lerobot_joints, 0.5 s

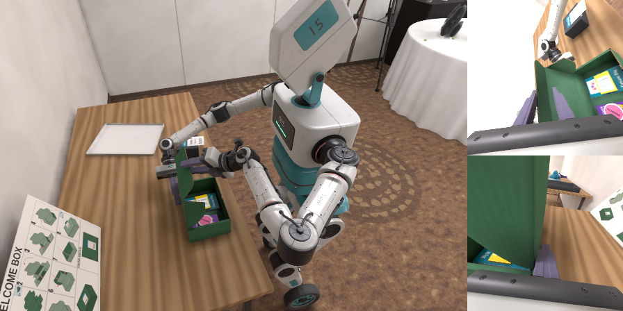R joints 61 24 -73 50 130 -66 -93, 562 -25 51, -6 87 -50, 100 8 1, 0. L joints 88 47 -88 133 36 -56 -1, 496 18 274, 70 -53 -47, -58 -4 -81, 39. Torso joints 350. Base. Camera 496 769 953, -17 -74 -65, -98 22 0
{"right_j1.pos": 60.9, "right_j2.pos": 24.2, "right_j3.pos": -72.9, "right_j4.pos": 49.5, "right_j5.pos": 130.1, "right_j6.pos": -66.1, "right_j7.pos": -92.9, "right_grip.pos": 0, "left_j1.pos": 88.4, "left_j2.pos": 46.7, "left_j3.pos": -87.9, "left_j4.pos": 133.3, "left_j5.pos": 36.0, "left_j6.pos": -56.0, "left_j7.pos": -1.0, "left_grip.pos": 30, "t1.pos": 350.1, "forward.pos": 0.0, "left.pos": 0.0, "turn_left.pos": 0.0}

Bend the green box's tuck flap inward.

{"right_j1.pos": 60.9, "right_j2.pos": 24.1, "right_j3.pos": -72.9, "right_j4.pos": 49.3, "right_j5.pos": 130.1, "right_j6.pos": -66.1, "right_j7.pos": -93.1, "right_grip.pos": 0, "left_j1.pos": 99.5, "left_j2.pos": 44.9, "left_j3.pos": -85.5, "left_j4.pos": 122.9, "left_j5.pos": 70.6, "left_j6.pos": -55.7, "left_j7.pos": -11.1, "left_grip.pos": 53, "t1.pos": 351.1, "forward.pos": 0.0, "left.pos": 0.0, "turn_left.pos": 0.0}
